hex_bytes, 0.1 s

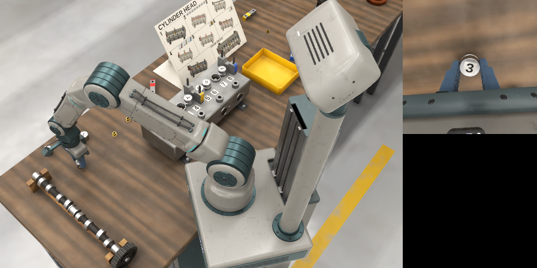R -438 1279 851, 1 100 0, -76 1 66, 30. Base. Camera 1312, 0 80 61, 100 0 0

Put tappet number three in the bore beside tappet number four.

7497F7789800800800D25800800800
